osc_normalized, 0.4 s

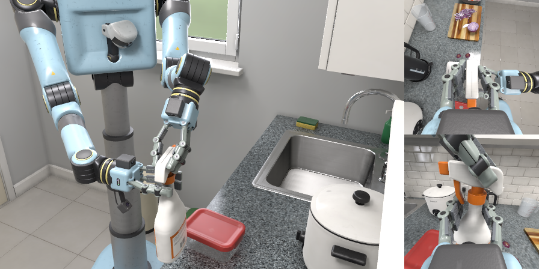R 720 37 331, 64 77 0, 77 -64 8, 42. L 728 16 394, 53 -46 -71, -65 -76 0, 24. Camera 1410 -143 827, -84 30 -46, 33 94 1

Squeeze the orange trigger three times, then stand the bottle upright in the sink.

[-0.005, 0.003, 0.000, 0.002, 0.006, 0.003, 0.37, 0.000, 0.000, 0.000, 0.000, 0.000, 0.000, 1.00]
